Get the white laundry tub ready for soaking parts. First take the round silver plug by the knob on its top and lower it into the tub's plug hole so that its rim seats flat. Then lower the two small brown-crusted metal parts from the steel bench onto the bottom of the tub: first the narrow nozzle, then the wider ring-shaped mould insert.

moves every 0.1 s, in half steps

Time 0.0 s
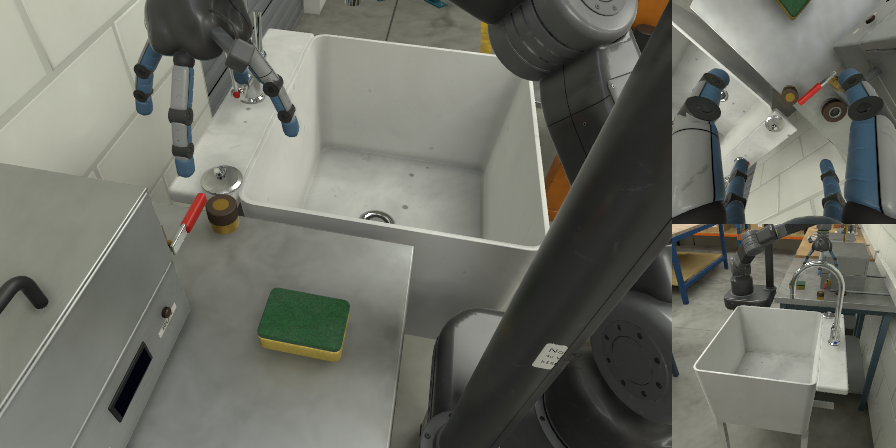C548 R472580363500600500402500520150t500414647i586500647m500586647r414500647e557550364

Rt500501500i499500500m500499500r497500499
Rt500503500i495500501m500495501r486500493
Rt500523507i483500505m500483505r486500493
Rt500527507i483500505m500483505r488500493
Rt500527505i483500504m500483504r492500495
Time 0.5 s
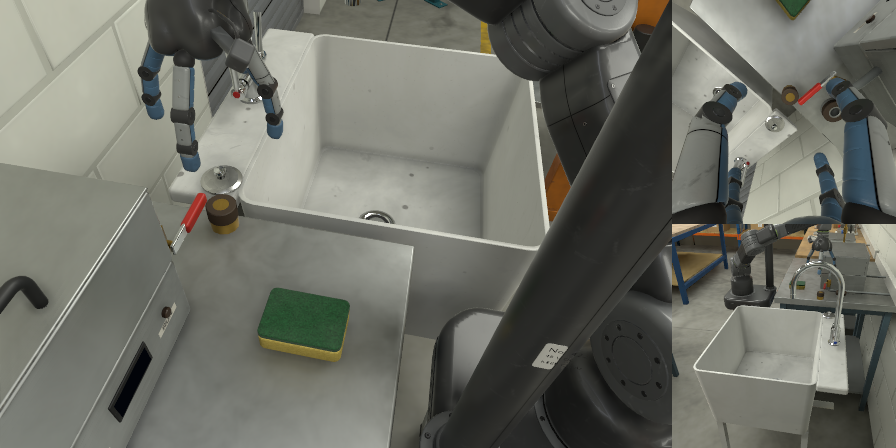C548 R472580363500600500402500520116t500438653i570500651m500570651r400500639e557550364

Rt500518501i482500502m500482502
Rt500513500i482500502m500482502
Rt500510499i482500501m500482501
Rt500508498i483500499m500483499
Rt500507498i483500499
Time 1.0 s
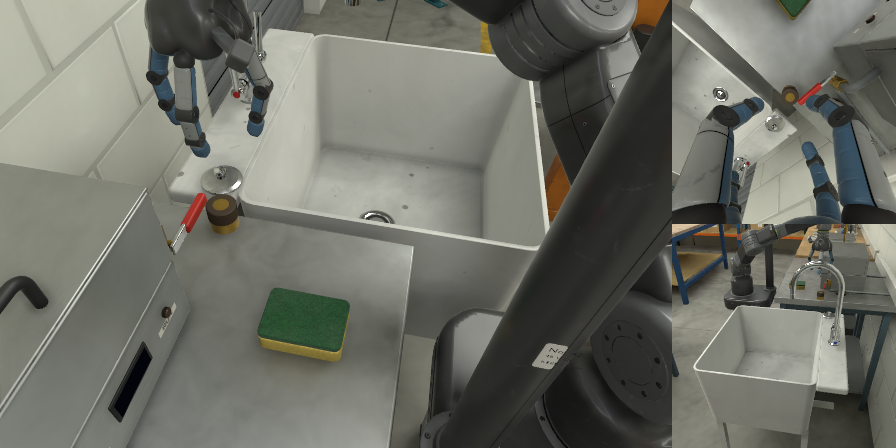C548 R472580363500600500402500520069t500458652i544500653m500544653r396500637e557550364

Rt500508497i483500497m500492498
Rt500509496i483500497m500493498
Rt500509496i483500496m500494498
Rt500506497i484500495m500494498
Ri484500494m500495498
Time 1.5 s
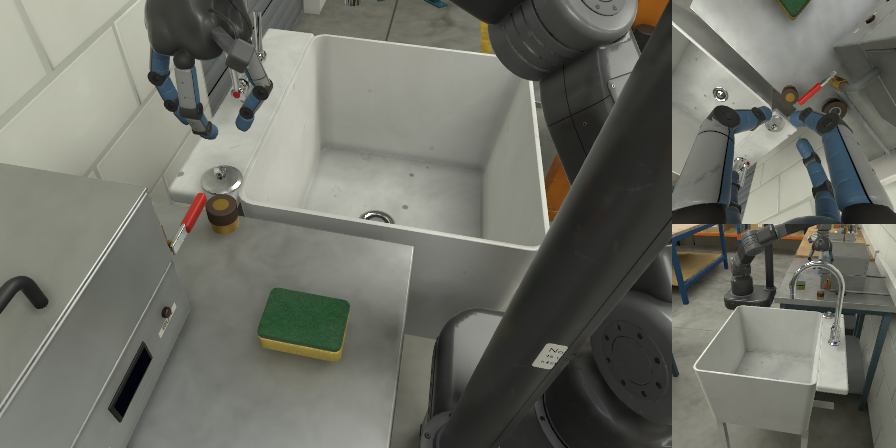C548 R472580363500600500402500520047t500470647i518500647m500534650r396500637e557550364

R496508507500502500500i485500493m500496497
R494522519500506500500i485500492m500496497
R487542536500510500500i486500492
R482558551500514500500i486500491
R477572565500518500500i487500490
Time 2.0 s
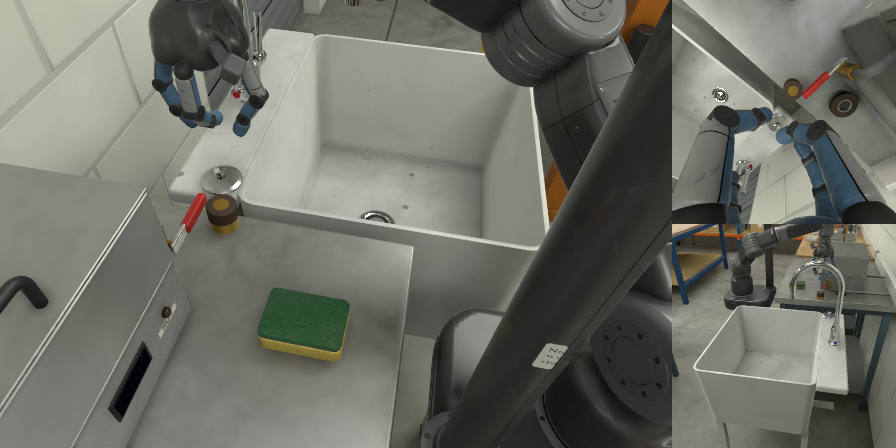C548 R470586368500600500403500524042t500471647i498500637m500529646r396500637e557552365

R475584573500522500500i488500489
R472590578500524500500i489500489
R472594578500524500500i489500488
R473590574502522500500i492500490
R476586567502520500500i495500492
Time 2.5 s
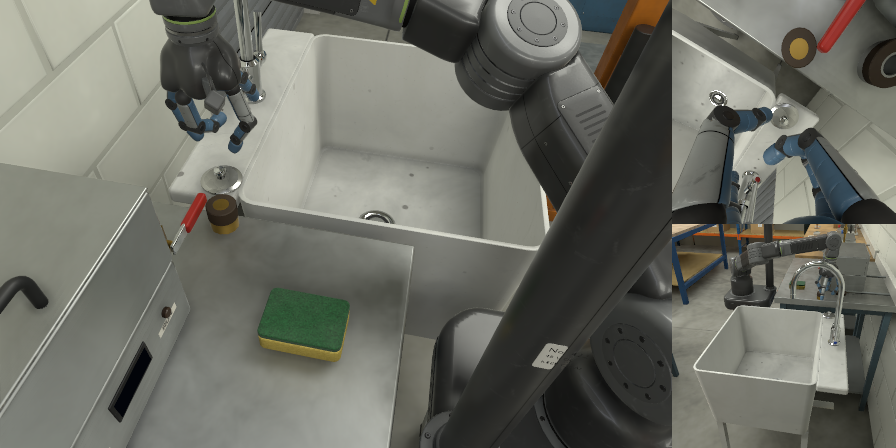C548 R463607386501600500409501542042t500471647i480500619m500529646r396500637e552562369

R481572553502516502500i497500494
R486558538500512502500i498500494
R493538523i499500495
R495522513i500500495
R499510506502502500500i500500495
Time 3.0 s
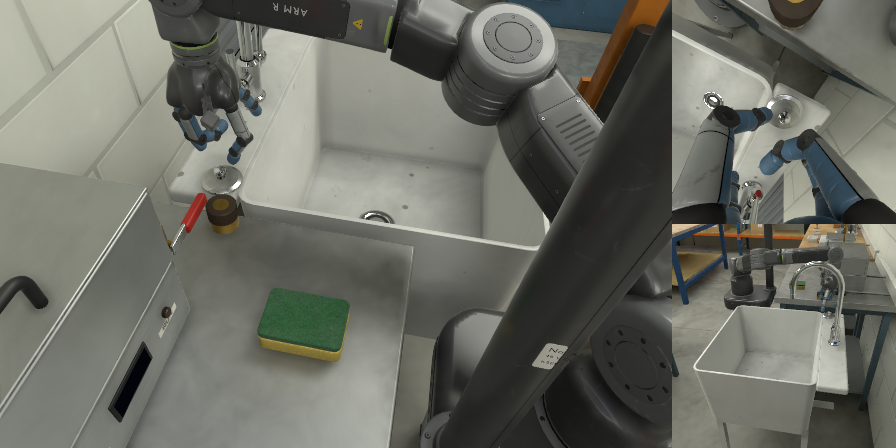C548 R461617392500600499412500548042t500471647i478500610m500529646r396500637e549568370

Ri500500495
R500500500i500500495
Ri500500495
Ri500500495
Ri500500495
R499512504i501500495
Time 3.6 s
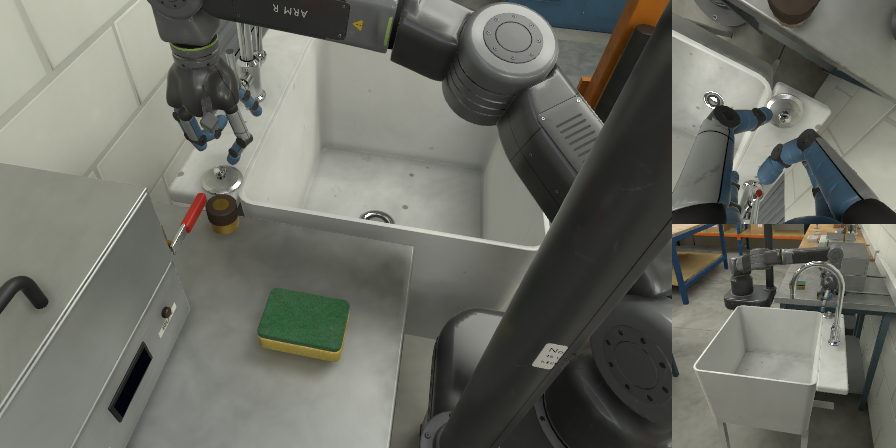C548 R461617393500600500413500549042t500471647i478500601m500529646r396500637e549568370

R496534507500502500500i501500495
R496550511i501500495
R496552509500504500500
R498542508
R499532506
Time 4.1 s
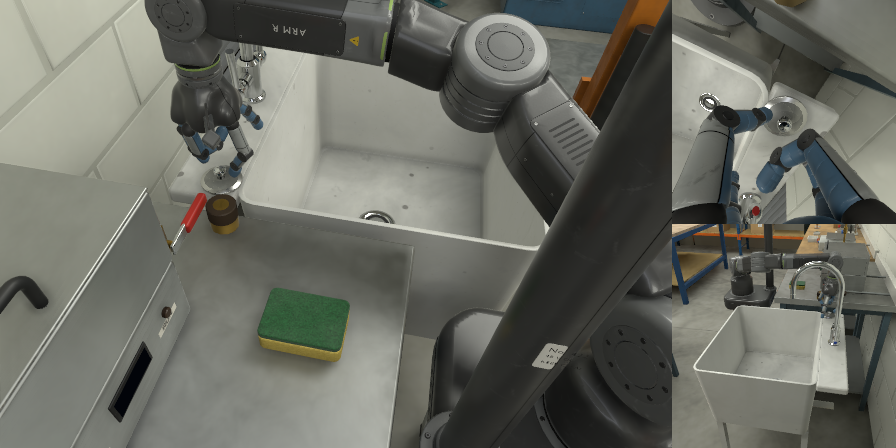C548 R460626394500600500414500550042t500471647i479500595m500529646r396500637e549572372

R499520504500502500500
hold
R500504500
hold
hold
Rt500502500m500498501
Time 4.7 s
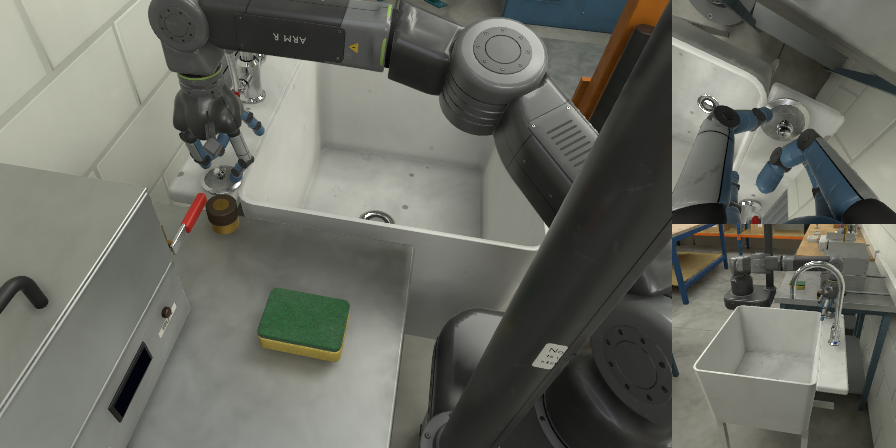C548 R460629395500600500414500551042t500471647i479500595m500529646r396500637e549573372

Rt500512501m500493501
Rt500512501m500493501
Rt500512500m500493501
Rt500506499m500492500
Rt500504499m500491499
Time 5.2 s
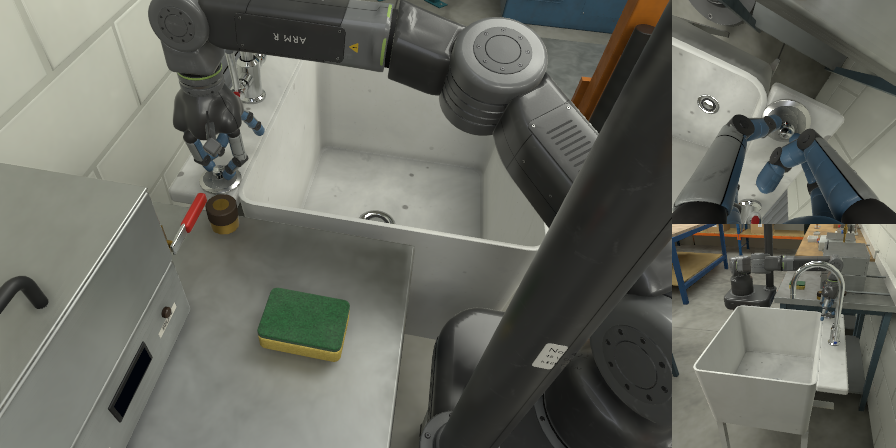C548 R460629395500600500414500551018t500485647i479500595m500520648r396500637e549573372

Rt500501499
Rt500502499m500490497
Rt500503498m500487495
Rt500505497m500486494
Rt500508496m500485493
